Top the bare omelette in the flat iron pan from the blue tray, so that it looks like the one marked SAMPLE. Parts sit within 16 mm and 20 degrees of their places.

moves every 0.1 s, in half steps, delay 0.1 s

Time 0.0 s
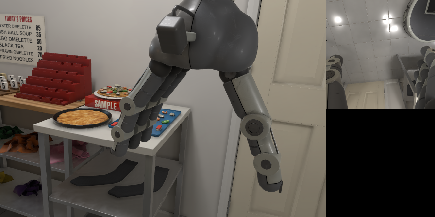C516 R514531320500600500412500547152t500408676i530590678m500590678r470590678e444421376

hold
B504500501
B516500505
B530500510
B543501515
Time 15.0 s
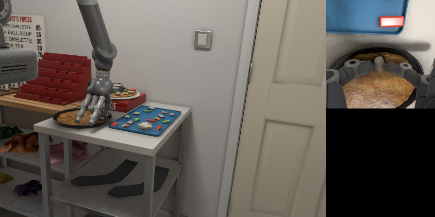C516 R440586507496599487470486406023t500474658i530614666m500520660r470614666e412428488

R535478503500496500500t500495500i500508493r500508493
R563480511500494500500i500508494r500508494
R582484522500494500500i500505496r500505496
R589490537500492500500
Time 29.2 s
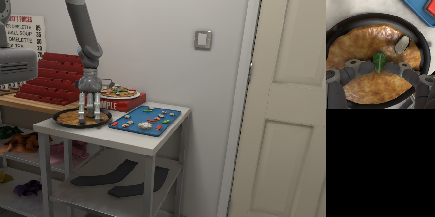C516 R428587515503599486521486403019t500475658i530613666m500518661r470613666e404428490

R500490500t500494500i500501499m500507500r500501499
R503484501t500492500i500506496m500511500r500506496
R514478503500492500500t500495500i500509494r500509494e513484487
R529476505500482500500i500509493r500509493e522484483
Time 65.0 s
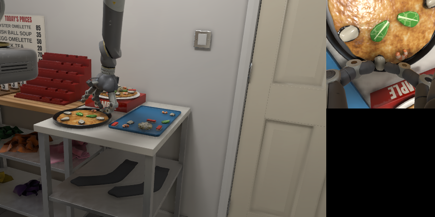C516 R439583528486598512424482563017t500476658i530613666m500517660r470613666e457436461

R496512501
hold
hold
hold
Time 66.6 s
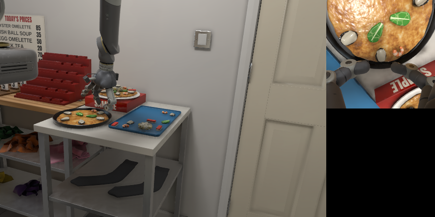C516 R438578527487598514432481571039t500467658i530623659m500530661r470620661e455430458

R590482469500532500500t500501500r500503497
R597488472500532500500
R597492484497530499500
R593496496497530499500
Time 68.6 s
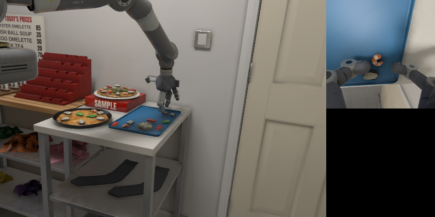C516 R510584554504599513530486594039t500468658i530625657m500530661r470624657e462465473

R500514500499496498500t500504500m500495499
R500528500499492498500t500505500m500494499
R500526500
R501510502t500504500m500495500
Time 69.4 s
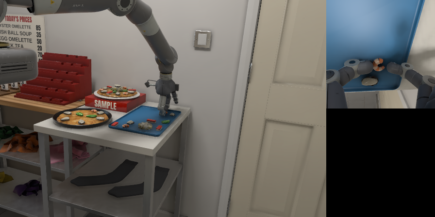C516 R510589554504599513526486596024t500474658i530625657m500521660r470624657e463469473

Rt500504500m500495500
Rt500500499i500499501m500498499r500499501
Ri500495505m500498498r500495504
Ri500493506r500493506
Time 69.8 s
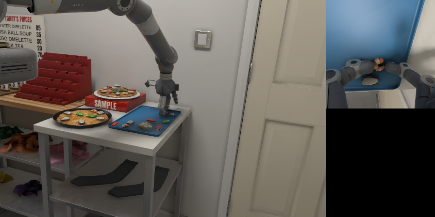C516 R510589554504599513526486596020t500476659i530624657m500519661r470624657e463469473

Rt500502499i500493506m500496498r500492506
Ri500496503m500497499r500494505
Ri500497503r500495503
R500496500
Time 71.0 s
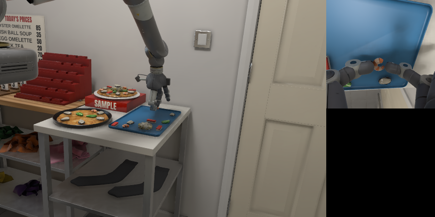C516 R499582546505599514526486595020t500475658i530614666m500519660r470614666e460448467

R415476441498488501500
R416480438497482502500
R416486438497478502500i500499500r500500501
R417494440497474502500
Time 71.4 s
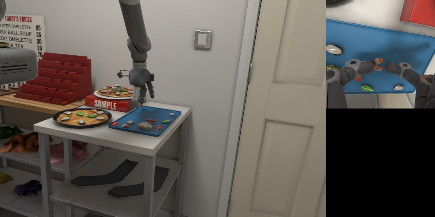C516 R478575531504599514518486597020t500475658i530614665m500518661r470613665e454432460

R417500440497470502500
R417508440497468502500r500502498
R417514440496468501500t500502500m500496498r500504497
R418520441496470501500
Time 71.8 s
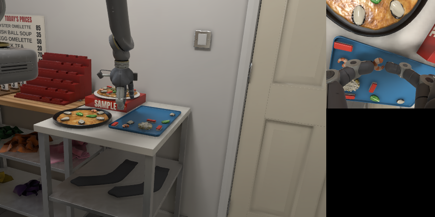C516 R460575517500599513496487599020t500475658i530613666m500518661r470614666e449423456

R418524441496470501500
R424526447496468501500
R436526454496470501500
R454526466498476501500
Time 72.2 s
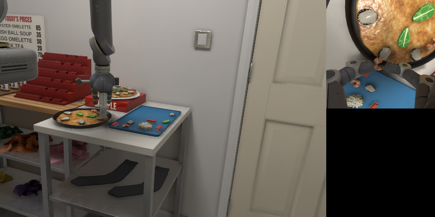C516 R442580504498599510472490595020t500475659i530613666m500518660r470617663e442419461

R471524478498482501500
R485518488
R496512498
R500504500500500500500
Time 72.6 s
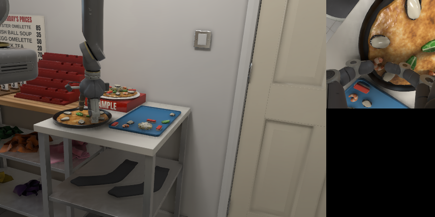C516 R434585499496600508459491591020t500475659i530613666m500518660r470618663e438421466

hold
hold
hold
R500502500t500501499m500498499
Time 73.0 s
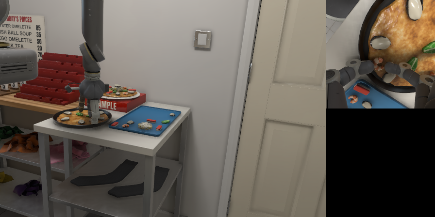C516 R434586499496600508459491591020t500475659i530613666m500518660r470618663e438421467

Rt500500499m500499500
Rt500498500m500502500
R500496500t500497500m500503500
R500490500t500495500i500501500m500506500
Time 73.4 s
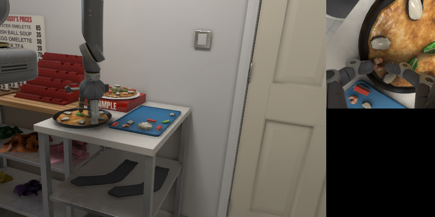C516 R434586499496600508459491591021t500474658i530613666m500518660r470618663e437422467

R502484499t500489500i500506496m500514500r500504497
R506480498500508500500i500508494m500514500r500505495
R513478498497516499500t500493500i500508493r500506495
R523482499496524498500i500506495
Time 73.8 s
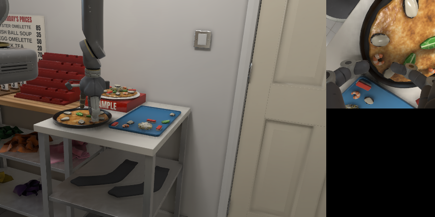C516 R436582498497600508463491593042t500466658i530619662m500531660r470619662e438419464

R534488501496530498500i500504496
R545492499496534501500i500503498r500504496
R552496499496534501500
R551502497496532501500
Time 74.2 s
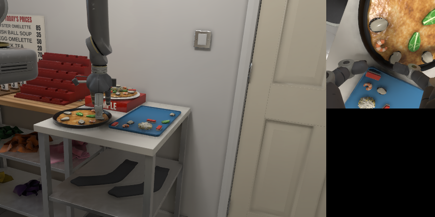C516 R444579498499600505486495599048t500463658i530625657m500534660r470623659e439418460

R548506500494532499500r500504496
R546510501494532499500e522516500
R540514500496532501500
R531514499497528499500
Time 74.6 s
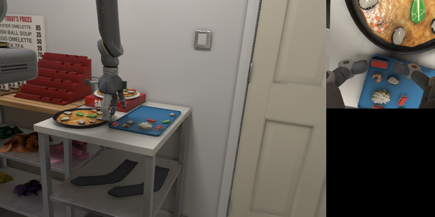C516 R454581498500600501511499599048t500463658i530625657m500534660r470621660e444421459

R519510500499520498500
R507506500
R502502499500502500500
hold
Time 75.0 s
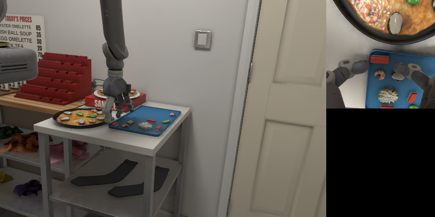C516 R458583498500600500523500597048t500463658i530625657m500534660r470622660e446423460

hold
R498516501t500503500m500496500r500503497
R500530500500502500500t500504500m500495500
R500524500
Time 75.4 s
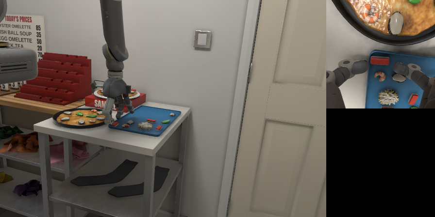C516 R458586498500600500523500597045t500464658i530625657m500533660r470621660e447424461

R500510500m500495500
Rt500506500m500495500
Rm500495500
Rt500505500m500495500
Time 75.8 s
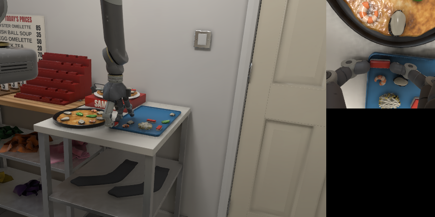C516 R458588498500600500524500597035t500469658i530625657m500527660r470621660e447427463

Rt500500499m500498499
Ri500497502m500497498r500501499
Ri500496504r500499500
Rt500502499i500495504m500497499r500499501
Ri500493505m500498500
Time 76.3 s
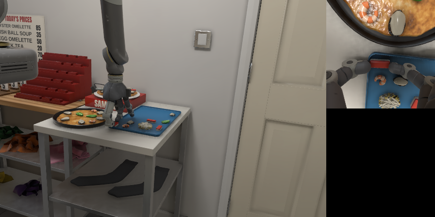C516 R458588498500600500524500597033t500469658i530622659m500525659r470619662e447427463

Ri500495504r500502499
Ri500494504
hold
R500496500r500499501
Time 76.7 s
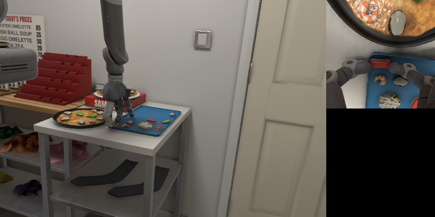C516 R458588498500600500524500597033t500469658i530616664m500525660r470618663e447427463

R499490498r500497502
R499484498
R497478499m500497499r500499500
R486476500r500498501
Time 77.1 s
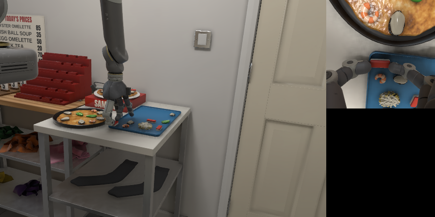C516 R458586498500600500524500597033t500470658i530613666m500526660r470616665e447425462

R473476499500502500500
R455476497502502499500
R436480494502502499500
R419486494503504501500
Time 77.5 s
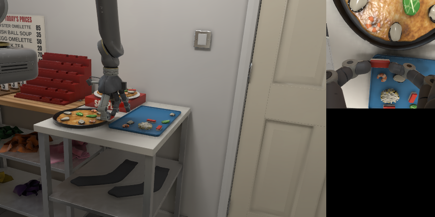C516 R454581498500600501525499597032t500470658i530613666m500525660r470614665e442420461

R407492494503504501500
R406500492502504499500
R406506492
R416512493502502499500
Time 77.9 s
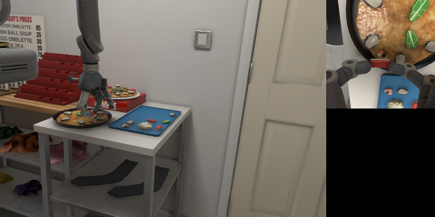C516 R435578496501600503527497596032t500470658i530613666m500525660r470614665e427414467

R429518494503504501500
R447520497
R467520498
R484518498500500500500
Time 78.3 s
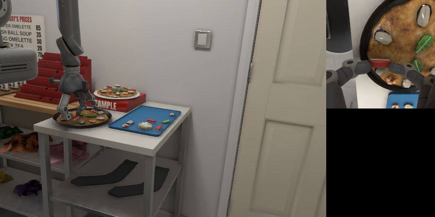C516 R417582495501600504530495595032t500470658i530613666m500525660r470614665e412415476

R494512499
hold
hold
hold
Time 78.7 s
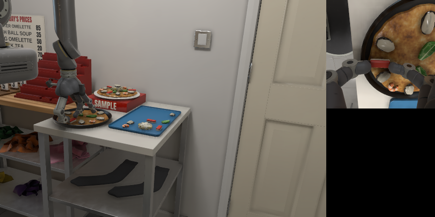C516 R415585494501600504530495595032t500470658i530613666m500525660r470614665e409418480

hold
R500502500t500501500m500499500
R499504498t500501500m500499500
R499500498t500498500m500502500
R500496500t500497500m500503500
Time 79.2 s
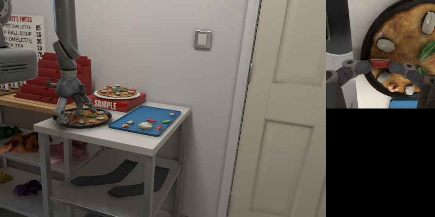C516 R415585494501600505530495595032t500470658i530613666m500526660r470614665e409418480

R500490500t500495500m500505500
R501484502500502500500i500505497m500506500r500504497
R512480507500508500500i500508494r500507494
R527480511500518500500i500509493r500509493
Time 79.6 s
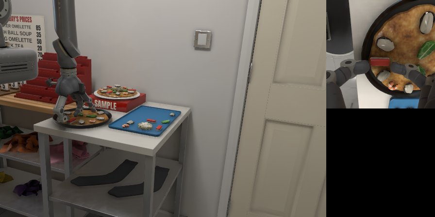C516 R415583495501600505530495595040t500466658i530614665m500530660r470614665e409416478

R548484521502528499500i500507495
R564490532502534499500i500505496r500505496
R579494539502536499500
R589496544502538499500
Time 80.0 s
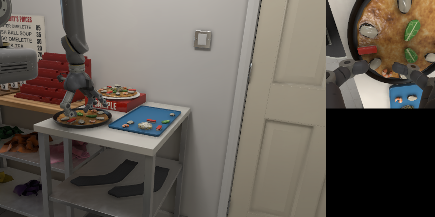C516 R424580499503600505548494587044t500465658i530623658m500532660r470623658e416414474

R595498545502538499500
R595500545503536498500
R593500546503536498500
R592500545502536499500
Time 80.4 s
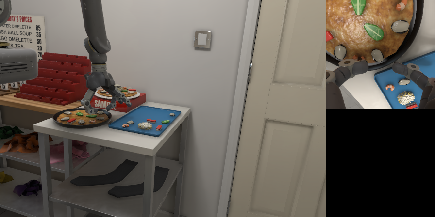C516 R442579508505600505569493572044t500465658i530625657m500532660r470624657e427418472

R593498546502536496500e533530507
R592500545502536496500e528532510
R592500545502538496500e524536515
R593500546502538496500e522538519
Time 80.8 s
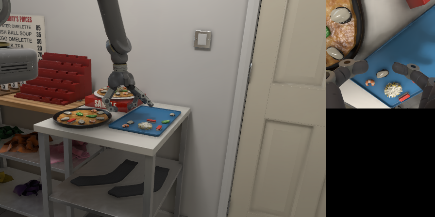C516 R466579519508600504588491547045t500465658i530625657m500533660r470624657e435425473

R593500546501536497500
R593500546501536497500
R593502546502536496500
R591502547502536496500
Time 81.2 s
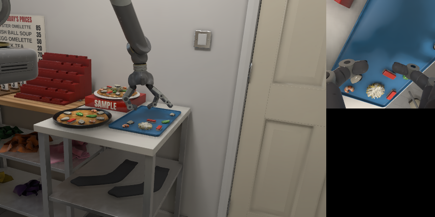C516 R487579530510600501598490519045t500465658i530625657m500533660r470624657e440435478

R592506545501536494500
R590512546501536494500
R583516541501536497500
R574518535501536497500
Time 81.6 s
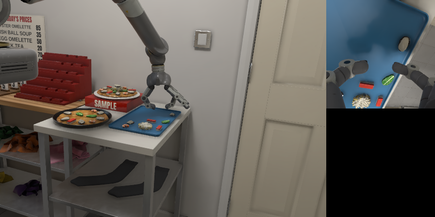C516 R505580538512599499599488494045t500465658i530625657m500533660r470624657e445451484

R554514527501530494500
R532510520502520496500
R516502509501510497500
R506500501
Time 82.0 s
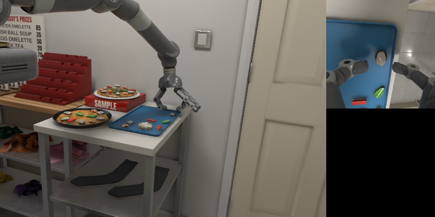C516 R519584546512599495594487468045t500465658i530625657m500533660r470624657e449469487

hold
hold
R501504502502504499500t500502500m500495500
R503512501502506499500t500503500
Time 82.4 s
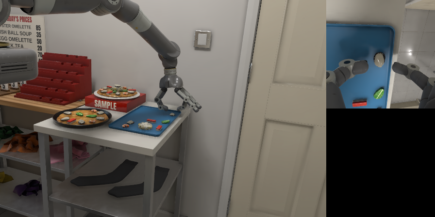C516 R520584546513599495593486467045t500465658i530625657m500533660r470624657e449470487

R502518499500504500500t500504500m500495500
R500518500t500506500m500495500
R500514500m500495500
R500510500t500504500m500495500
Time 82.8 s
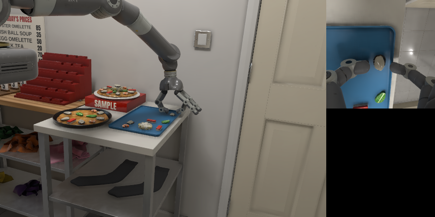C516 R520587546513599495592486464036t500468658i530625657m500527660r470624657e449473488

Rt500504500m500495500
Rm500495500
Rt500504500m500495500
Rt500504500m500495500
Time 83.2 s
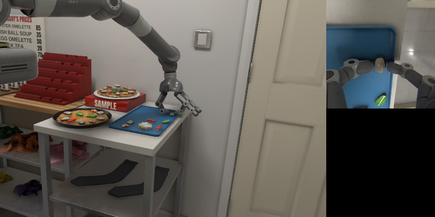C516 R520589546513599495592486464025t500473658i530625657m500521660r470624657e449474488

Rt500504500m500495500
Rt500504500m500495500
Rt500500499m500499499
Rt500501498i500497503m500497498r500497503
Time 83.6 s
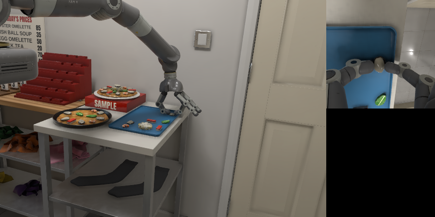C516 R520589546513599495592486464018t500476659i530625657m500517661r470624657e449474488

Ri500495504r500494505
Rt500502499i500495504m500496498r500493506
Ri500496503r500493506
Ri500495504r500494504
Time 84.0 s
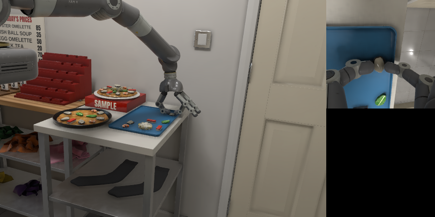C516 R520589546513599495592486464018t500476658i530620661m500517660r470620661e449474488

Ri500494504r500495503
R498496501
R496490501
R486482500500496500500
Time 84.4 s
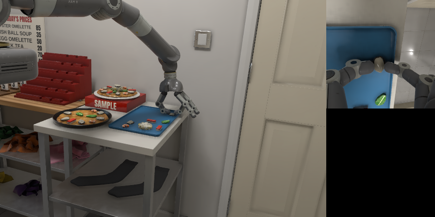C516 R520589546513599495592486464018t500476658i530615665m500517660r470613666e449473488

R472476497500492500500
R448474494499490498500
R430472491499488498500
R414470490499486498500
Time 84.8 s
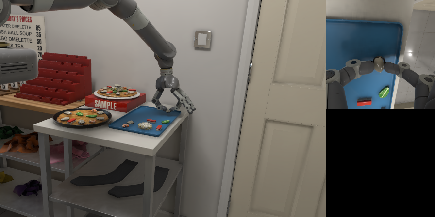C516 R513584546514599496594485469017t500476658i530613666m500516660r470613666e445463488

R403470487499484498500
R397474486498484501500
R397476486498486501500e450434493
R399480488497486499500e450442493
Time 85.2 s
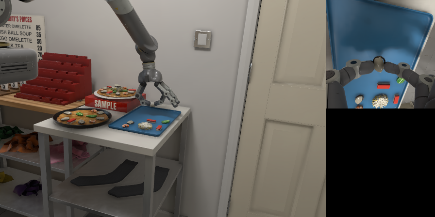C516 R493578543516599498597484480017t500476658i530613666m500516660r470613666e433444488

R399484488497486499500e446448495
R399490488500486500500
R400496487500486500500
R400502487497486499500
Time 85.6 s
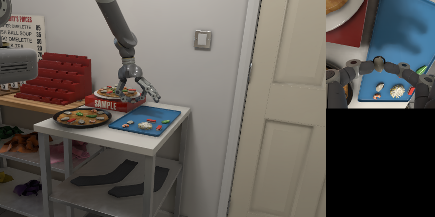C516 R470574540517599499598483491017t500476658i530613666m500516660r470613666e421432487

R399506488497486499500
R399510488500486500500
R400514487500486500500
R400520487500486500500
